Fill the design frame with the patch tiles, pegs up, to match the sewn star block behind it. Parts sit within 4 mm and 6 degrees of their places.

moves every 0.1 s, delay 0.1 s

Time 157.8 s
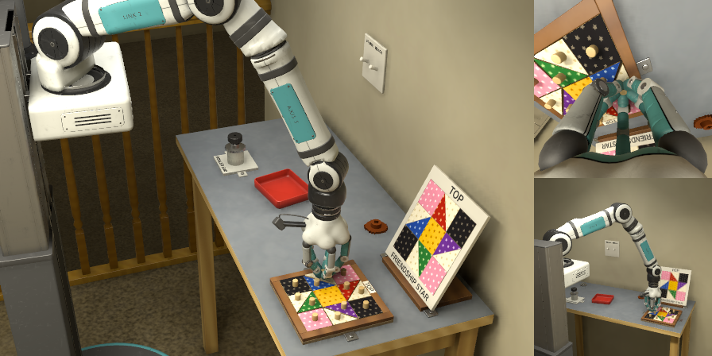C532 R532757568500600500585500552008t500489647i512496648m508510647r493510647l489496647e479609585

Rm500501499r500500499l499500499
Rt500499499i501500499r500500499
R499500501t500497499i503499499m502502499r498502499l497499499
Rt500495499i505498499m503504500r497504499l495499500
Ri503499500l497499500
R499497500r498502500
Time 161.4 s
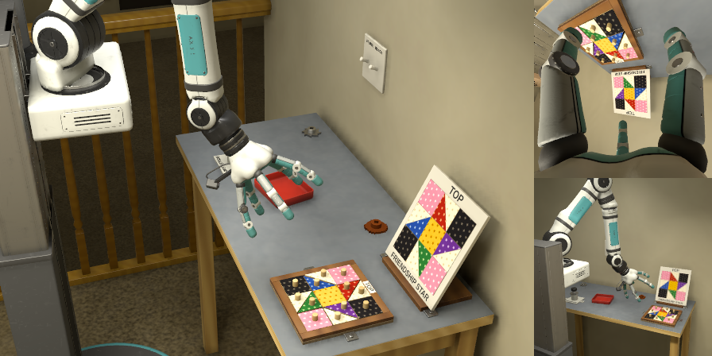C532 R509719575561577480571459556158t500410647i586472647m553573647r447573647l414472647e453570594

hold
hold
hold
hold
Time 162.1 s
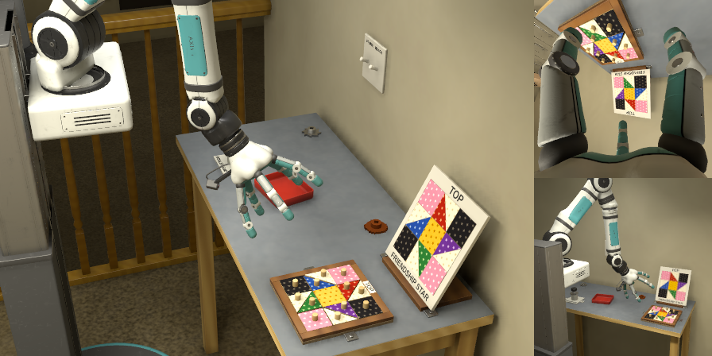C532 R509719575561577480571458556158t500410647i586472647m553573647r447573647l414472647e454570594

done
